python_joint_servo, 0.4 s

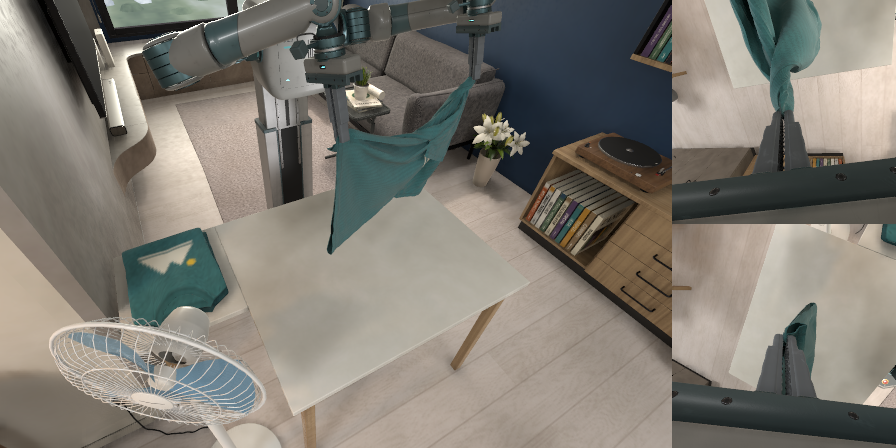R joints 103 33 -76 93 -89 100 -44, 676 -161 562, 25 7 -97, -94 -24 -26, 5. L joints 112 65 -82 116 97 -104 -42, 537 393 562, 25 6 -97, -97 6 -25, 3. Torso joints 825. Base. Camera 1283 -526 968, -62 37 -70, 48 87 3
right.servo_j([1.790, 0.573, -1.320, 1.618, -1.560, 1.744, -0.763])
right.gripper.move(0.005)
left.servo_j([1.963, 1.134, -1.438, 2.017, 1.692, -1.821, -0.734])
left.gripper.move(0.003)
torso.move(0.825)
base.move(0.000, 0.000, 0.000)

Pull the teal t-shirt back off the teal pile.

right.servo_j([1.782, 0.601, -1.323, 1.544, -1.649, 1.681, -0.823])
right.gripper.move(0.000)
left.servo_j([1.934, 1.020, -1.458, 1.881, 1.564, -1.722, -1.086])
left.gripper.move(0.002)
